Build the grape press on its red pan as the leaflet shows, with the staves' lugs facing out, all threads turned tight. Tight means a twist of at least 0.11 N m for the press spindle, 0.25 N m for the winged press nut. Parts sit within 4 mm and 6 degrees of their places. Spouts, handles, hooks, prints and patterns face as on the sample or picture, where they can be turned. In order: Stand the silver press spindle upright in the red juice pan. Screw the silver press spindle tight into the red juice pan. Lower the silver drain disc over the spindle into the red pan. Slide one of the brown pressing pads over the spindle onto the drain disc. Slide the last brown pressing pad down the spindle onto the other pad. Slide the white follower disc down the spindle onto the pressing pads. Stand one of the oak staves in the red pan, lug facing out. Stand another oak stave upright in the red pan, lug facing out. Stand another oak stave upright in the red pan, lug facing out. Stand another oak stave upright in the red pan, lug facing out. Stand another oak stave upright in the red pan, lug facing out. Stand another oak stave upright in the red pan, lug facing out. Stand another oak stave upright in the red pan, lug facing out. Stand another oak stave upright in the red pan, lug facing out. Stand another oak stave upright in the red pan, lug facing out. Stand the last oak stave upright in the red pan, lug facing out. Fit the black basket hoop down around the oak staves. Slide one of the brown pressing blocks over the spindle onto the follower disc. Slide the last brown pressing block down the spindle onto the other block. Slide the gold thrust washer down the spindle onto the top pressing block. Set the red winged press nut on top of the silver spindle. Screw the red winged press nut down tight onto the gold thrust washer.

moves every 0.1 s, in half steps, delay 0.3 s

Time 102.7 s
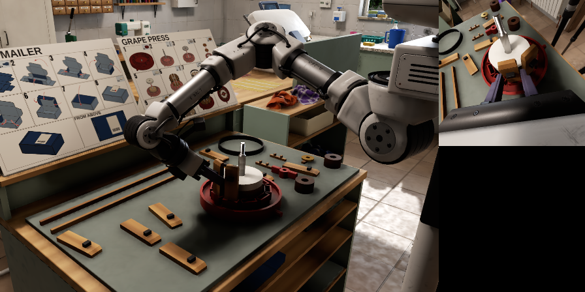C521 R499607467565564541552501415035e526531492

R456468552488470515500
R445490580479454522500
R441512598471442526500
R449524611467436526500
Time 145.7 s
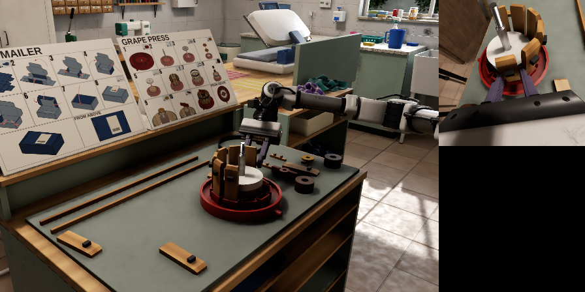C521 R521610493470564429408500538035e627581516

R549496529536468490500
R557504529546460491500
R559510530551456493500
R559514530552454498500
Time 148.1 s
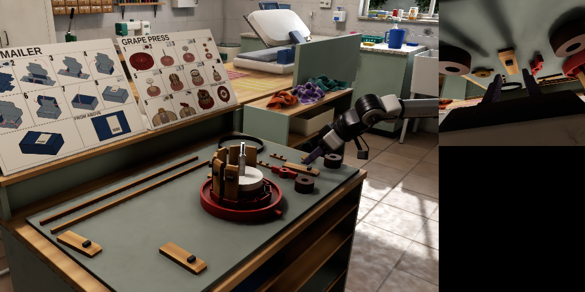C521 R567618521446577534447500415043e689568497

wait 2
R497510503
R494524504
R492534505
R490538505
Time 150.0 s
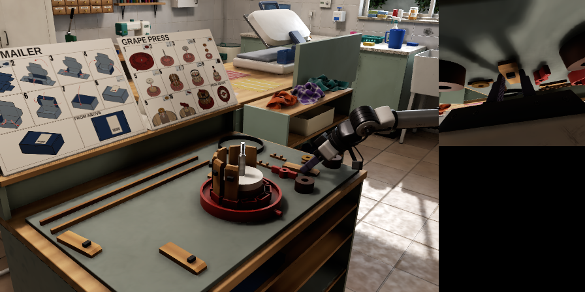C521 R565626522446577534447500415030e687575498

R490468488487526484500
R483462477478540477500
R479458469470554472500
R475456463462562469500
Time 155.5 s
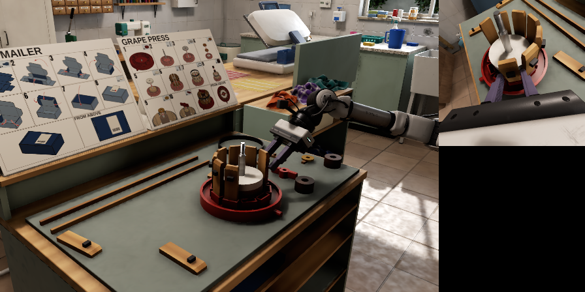C521 R531607486434564459447500585035e656593509

R512430462509480486500
R508450431519466477500e436420534
R506480407527454472500
R499512393535444468500
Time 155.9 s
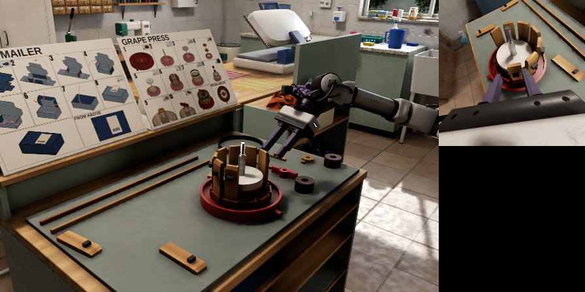C521 R534596485439567458443500582043e657587511

R490532392541438470500
R476540397546438474500
R461542407549438477500
R447540417551438482500e316432450
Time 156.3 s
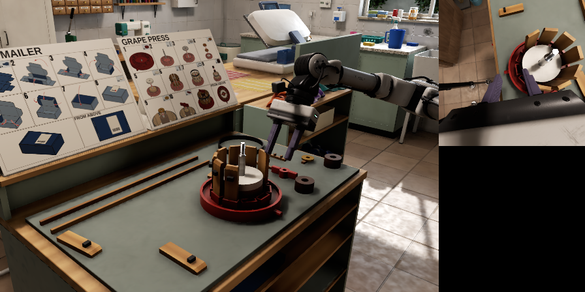C521 R535594465470586459418499557043e639569517

R436538424553436489500e322446429
R424538428554436498500e336456413
R416536431554436505500
R410536431553438511500
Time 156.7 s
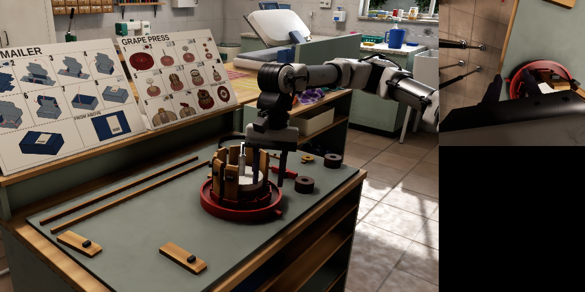C521 R526603446498599486401500514043e603552512

R406534432551438517500
R406532430547438522500
R410530431544440525500
R422526433537446526500
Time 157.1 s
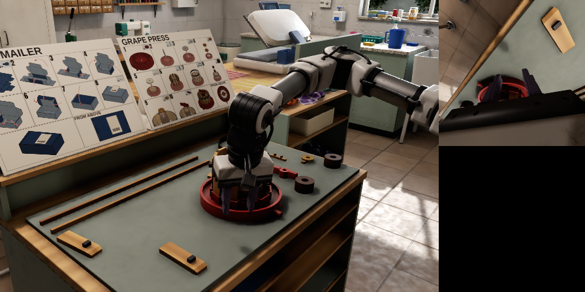C521 R508610431492597523405500468043e571544492

R438522441529454525500
R459516460518468519500
R477510477509482512500
R491504490502492505500
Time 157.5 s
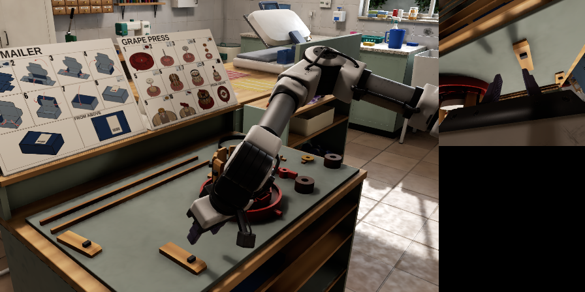C521 R490616417463583542426501433043e555542471

R497502497
hold
hold
hold
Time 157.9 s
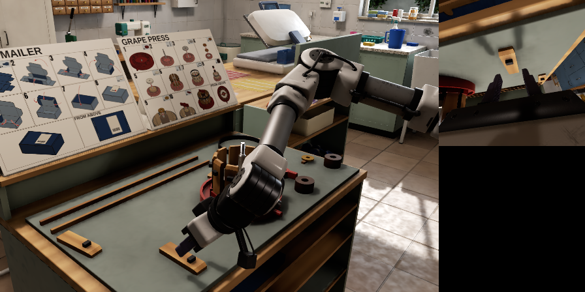C521 R486617413452577542435501424043e552542465

R499512504
R496524505
R494536506
R494540506
R494530504
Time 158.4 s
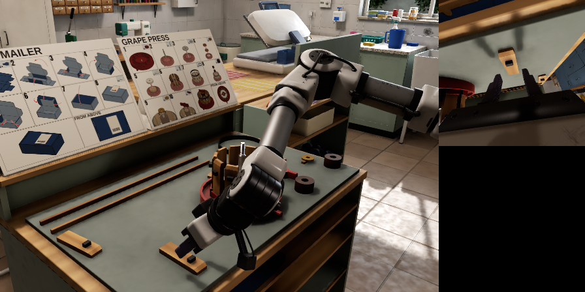C521 R486619413452577542435500424043e552543465

R497516503
hold
R500502500
R500500500500500500460
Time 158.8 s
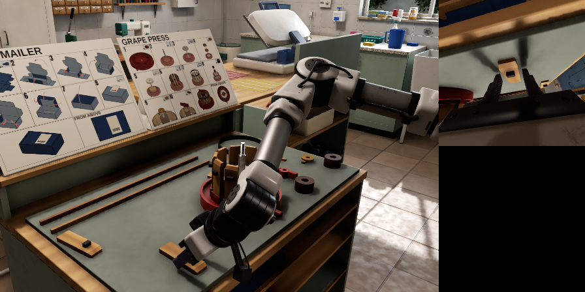C521 R484626414452577542435500424043e551547465

R500502500500500500460
R500502500500500500460
hold
hold
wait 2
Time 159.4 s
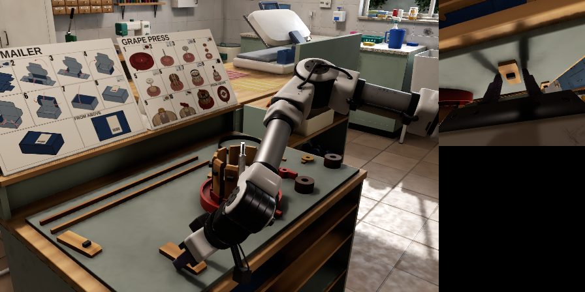C521 R484627414452577542435500424043e551548465

hold
R500500500500500500467
hold
hold
hold
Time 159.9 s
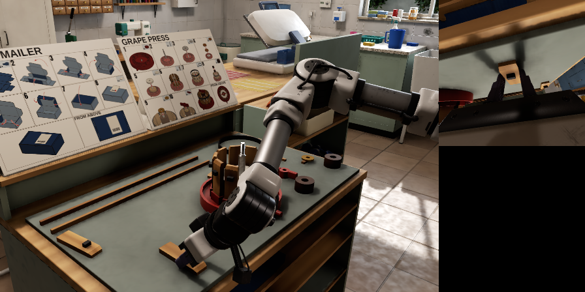C521 R484627414452577542435500424031e551548465

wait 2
R499494502
R501488503499496497500
R506480506495486492500
R513476511490472486500
R522472521486454474500
R531470526483440464500
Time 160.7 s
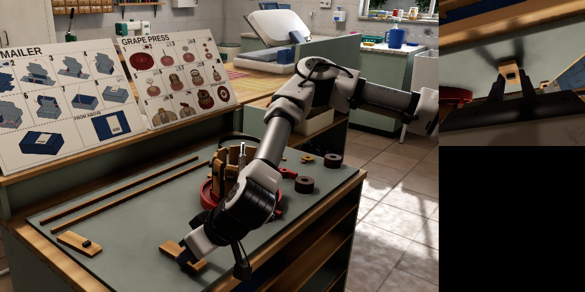C521 R485625415452578540437501423030e551547465

R538468531484430456500
R543470535487424453500
R545468540494422451500
R546468542501422449500
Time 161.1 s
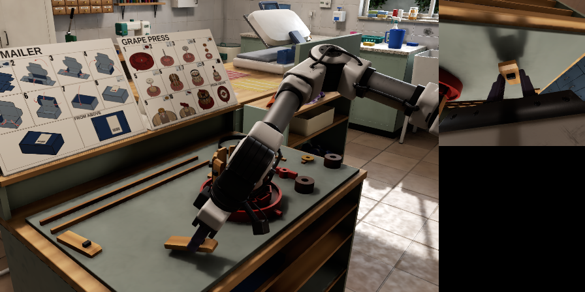C521 R490619419460590516468502405030e561542479

R547468545510422450500
R548466549516422450500
R547464553523420455500
R544462554530420460500
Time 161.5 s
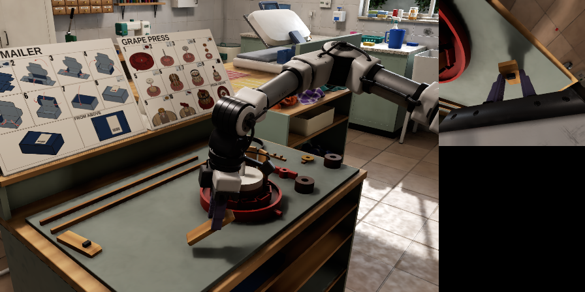C521 R499612428490600499525502403030e570541490

R541462557536422464500
R538460561543422469500
R533460561548422475500
R529462560549422482500
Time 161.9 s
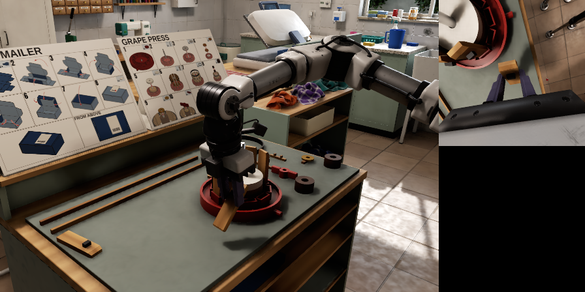C521 R509605439516597519574501433030e568537486

R524470556548426490500
R522480551544432495500e528460504
R516494538535446498500
R509506527526460499500e515496512
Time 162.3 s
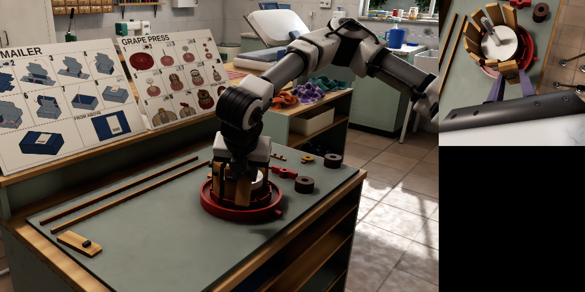C521 R516597451508581558599502484030e569527482

R503512514515476501500e505516515
R502512505506490500500e499524515
R501506503502498501500e497516508
hold
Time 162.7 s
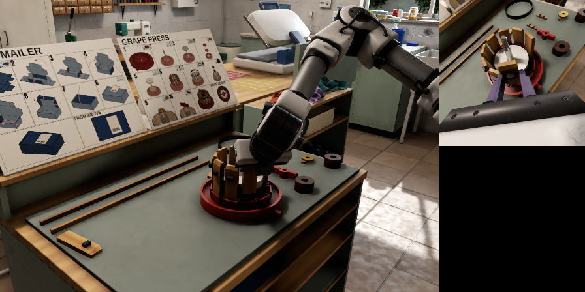C521 R519597459484565574598500522030e574523485

R500502500
hold
hold
hold
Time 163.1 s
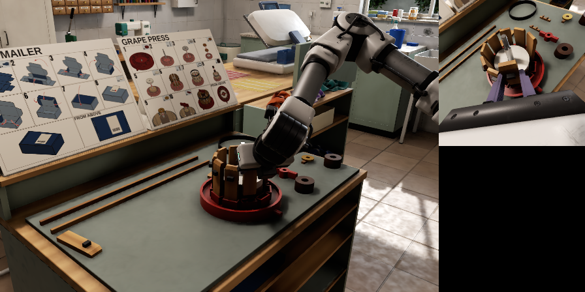C521 R519598459483564575597500523030e574525486

hold
R500504500
R500508500
R500514500503498499500
R500518500
R500520500
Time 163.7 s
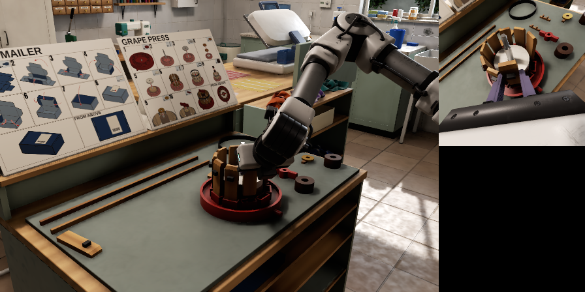C521 R519598459483564575597500523030e574525486

R500520500
R500522500
R500524500
R500522500
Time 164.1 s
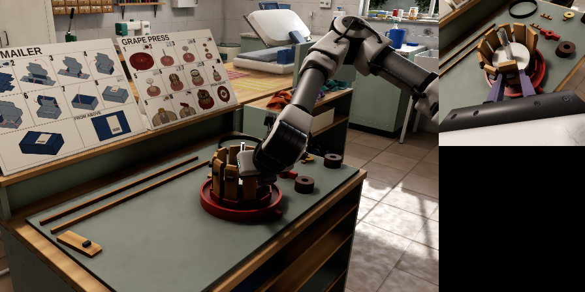C521 R519602459482564575597499524030e572527485

R500516500
R500508500
hold
hold
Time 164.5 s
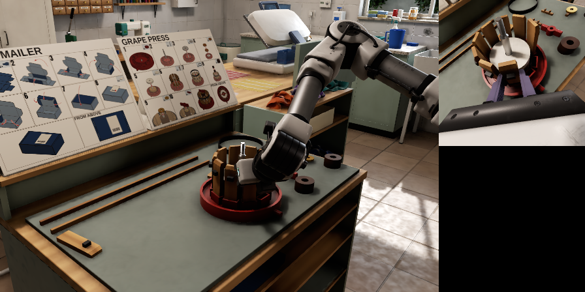C521 R519606459482564575597499524030e571530485

R500502500500500500510
R500502500500500500505
hold
hold
hold
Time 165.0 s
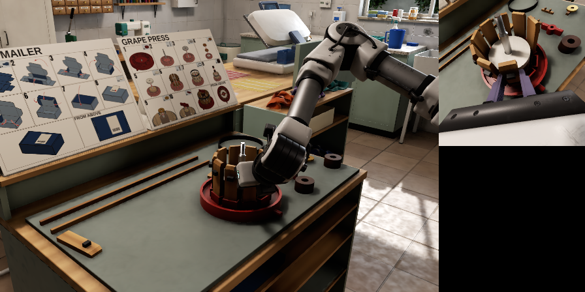C521 R519607459482563575597499524030e570530485

hold
hold
hold
hold
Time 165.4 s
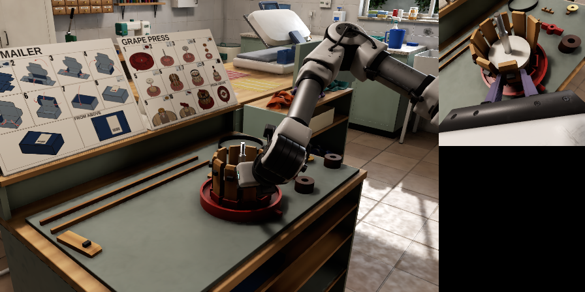C521 R519608459482564575597499524035e570530485

hold
hold
hold
R502498494
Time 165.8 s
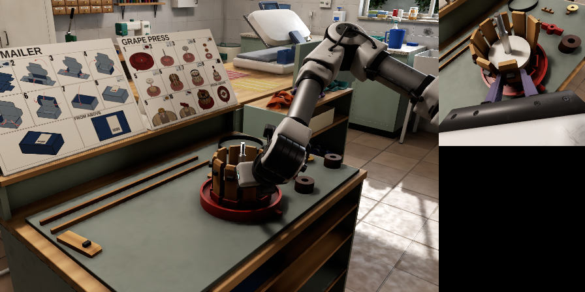C521 R519608459482564575597499524035e570530485

R502494488498500499500
R496482482494506498500
R489472477490514498508
R474472471479528499500
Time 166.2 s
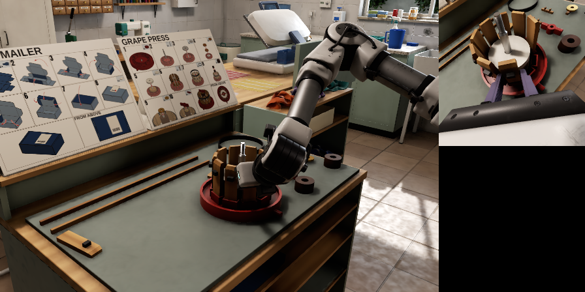C521 R519607459482564575597499524035e570530485

R459478466468542499500
R442496462457556501500
R426512458449566507500e466542481
R416524457444572514500e469538480
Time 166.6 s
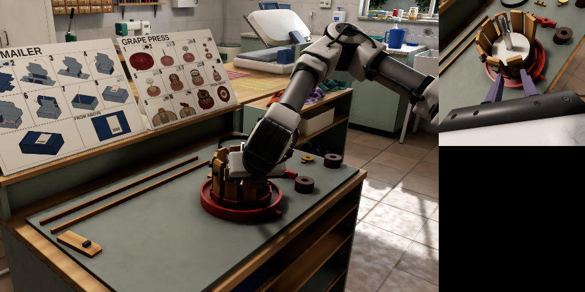C521 R515602453494572569600500509036e569530483

R410528455446574521500e475542487
R406530453450574531500
R402528454455574537500
R397526456459572543500
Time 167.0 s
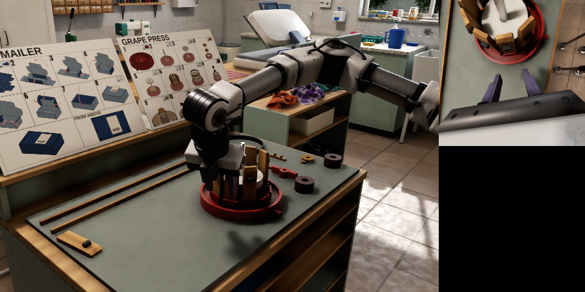C521 R499604444515593535592500461043e562538479

R395524460465572549500
R394522464472574554500
R392520465479574556500
R390518469487574559500
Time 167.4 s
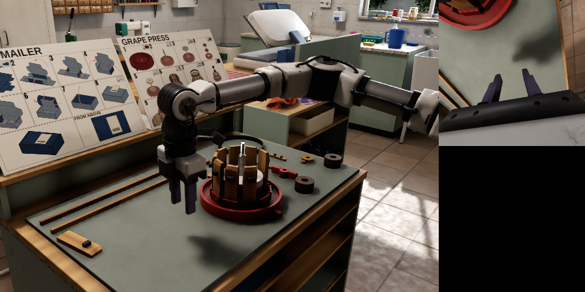C521 R478610434497600499558501419043e559548479

R391518473495572562500
R396516477503572563500e462514441
R402512477510570561500e450524414
R416510480512562553500e447528395
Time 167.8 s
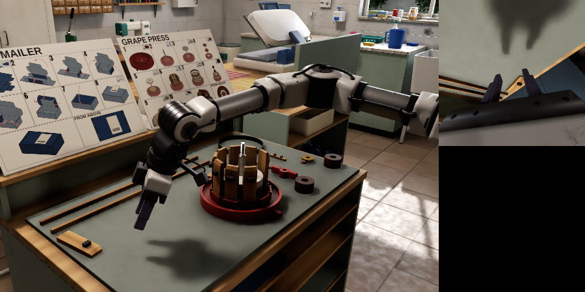C521 R456614428457590499507502400043e558552478

R431506484514552543500
R455502490512536530500
R475500493510520519500
R490498498
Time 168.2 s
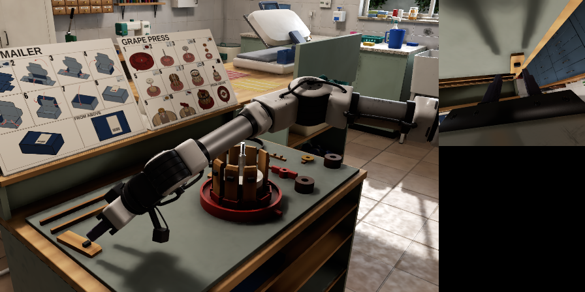C521 R436617424433568530459500409043e548557461

R496500499503502503500
hold
hold
hold
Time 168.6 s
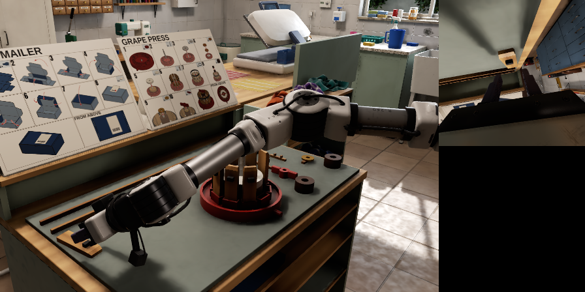C521 R432617423431558543447500415043e544561449

R497510501
R492520504
R487532506500502500500
R486536508
R492528504
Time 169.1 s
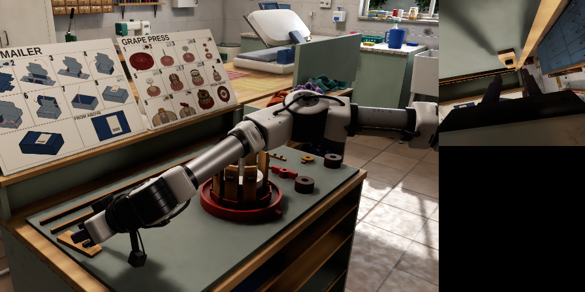C521 R431618423431558543447500415043e544562448

R497514503
hold
R500502500
R498500499500500500460
